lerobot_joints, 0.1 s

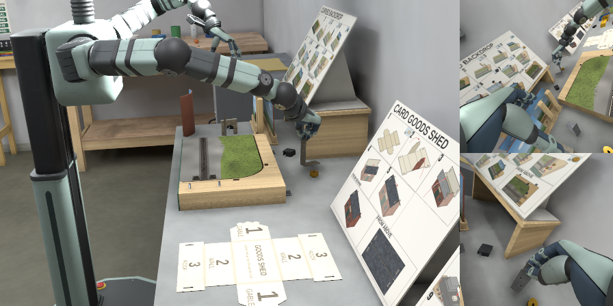R joints 99 34 48 57 9 -32 -55, 669 -217 105, -6 35 -93, 91 41 9, 0, tips 13 35 104, 20 46 106, 6 45 105, -9 32 49. L joints 120 58 82 119 58 -9 -39, 462 140 267, -13 -28 -95, -91 42 0, 81, tips 13 10 103, 18 -89 104, 3 -89 105, -11 -90 102. Torso joints 784. Base. Camera 413 -1608 590, 3 94 -35, 100 -5 -5
{"right_j1.pos": 99.3, "right_j2.pos": 34.3, "right_j3.pos": 48.5, "right_j4.pos": 57.0, "right_j5.pos": 9.3, "right_j6.pos": -31.6, "right_j7.pos": -55.0, "right_grip.pos": 0, "right_thumb_x.pos": 13.2, "right_thumb_y.pos": 35.0, "right_thumb_z.pos": 104.4, "right_index_x.pos": 20.1, "right_index_y.pos": 45.9, "right_index_z.pos": 105.5, "right_middle_x.pos": 6.2, "right_middle_y.pos": 45.4, "right_middle_z.pos": 105.2, "right_ring_x.pos": -8.5, "right_ring_y.pos": 31.7, "right_ring_z.pos": 49.2, "left_j1.pos": 120.0, "left_j2.pos": 58.2, "left_j3.pos": 82.2, "left_j4.pos": 119.5, "left_j5.pos": 57.9, "left_j6.pos": -9.3, "left_j7.pos": -38.7, "left_grip.pos": 100, "left_thumb_x.pos": 12.6, "left_thumb_y.pos": 10.3, "left_thumb_z.pos": 103.3, "left_index_x.pos": 17.7, "left_index_y.pos": -89.0, "left_index_z.pos": 104.3, "left_middle_x.pos": 3.3, "left_middle_y.pos": -89.5, "left_middle_z.pos": 105.3, "left_ring_x.pos": -10.6, "left_ring_y.pos": -90.1, "left_ring_z.pos": 102.1, "t1.pos": 783.6, "forward.pos": 0.0, "left.pos": 0.0, "turn_left.pos": 0.0}

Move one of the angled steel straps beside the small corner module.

{"right_j1.pos": 99.3, "right_j2.pos": 34.3, "right_j3.pos": 48.5, "right_j4.pos": 57.0, "right_j5.pos": 9.3, "right_j6.pos": -31.6, "right_j7.pos": -55.0, "right_grip.pos": 0, "right_thumb_x.pos": 13.9, "right_thumb_y.pos": 46.8, "right_thumb_z.pos": 99.8, "right_index_x.pos": 18.8, "right_index_y.pos": 40.4, "right_index_z.pos": 103.5, "right_middle_x.pos": 5.3, "right_middle_y.pos": 39.6, "right_middle_z.pos": 102.3, "right_ring_x.pos": -8.5, "right_ring_y.pos": 31.7, "right_ring_z.pos": 49.1, "left_j1.pos": 120.0, "left_j2.pos": 58.3, "left_j3.pos": 82.2, "left_j4.pos": 119.5, "left_j5.pos": 57.9, "left_j6.pos": -9.3, "left_j7.pos": -38.7, "left_grip.pos": 100, "left_thumb_x.pos": 12.6, "left_thumb_y.pos": 10.3, "left_thumb_z.pos": 103.3, "left_index_x.pos": 17.7, "left_index_y.pos": -89.0, "left_index_z.pos": 104.3, "left_middle_x.pos": 3.3, "left_middle_y.pos": -89.5, "left_middle_z.pos": 105.3, "left_ring_x.pos": -10.6, "left_ring_y.pos": -90.1, "left_ring_z.pos": 102.1, "t1.pos": 783.6, "forward.pos": -0.2, "left.pos": 0.1, "turn_left.pos": 0.0}
